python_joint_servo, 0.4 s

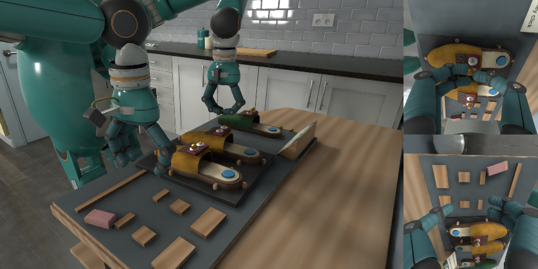R joints 93 69 -83 104 -84 78 53, 463 -233 946, 1 1 -100, -100 -3 -1, 60, tips 0 -39 138, 12 38 139, -12 38 139. L joints 115 48 -108 104 -73 62 74, 434 90 937, 0 0 -100, 100 5 0, 4, tips 0 12 129, 12 -11 131, -12 -6 129. Torso joints 478. Base. Camera 778 -489 1192, -53 73 -43, 81 58 0
right.servo_j([1.615, 1.200, -1.449, 1.821, -1.462, 1.361, 0.918])
right.gripper.move(0.060)
right.move_thumb(0.000, -0.039, 0.138)
right.move_index(0.012, 0.038, 0.139)
right.move_middle(-0.012, 0.038, 0.139)
left.servo_j([2.015, 0.834, -1.882, 1.820, -1.267, 1.074, 1.284])
left.gripper.move(0.004)
left.move_thumb(0.000, 0.012, 0.129)
left.move_index(0.012, -0.011, 0.131)
left.move_middle(-0.012, -0.006, 0.129)
torso.move(0.478)
base.move(0.000, 0.000, 0.000)

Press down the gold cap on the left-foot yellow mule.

right.servo_j([1.612, 1.198, -1.452, 1.823, -1.467, 1.358, 0.922])
left.servo_j([2.010, 0.832, -1.884, 1.823, -1.272, 1.069, 1.289])
left.gripper.move(0.000)
left.move_thumb(0.000, 0.009, 0.128)
left.move_index(0.012, -0.007, 0.129)
left.move_middle(-0.012, -0.007, 0.129)
